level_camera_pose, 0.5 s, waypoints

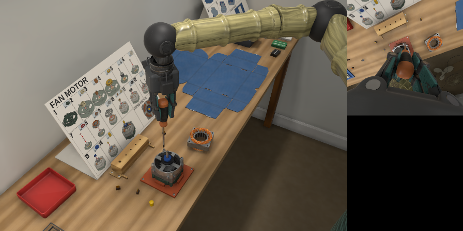R -28 668 753, 1 100 -1, 94 0 34, 27. Camera 921, 0 68 74, 100 0 0
R493667438501600499594500534027

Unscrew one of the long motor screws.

R493667438499600499577500437000
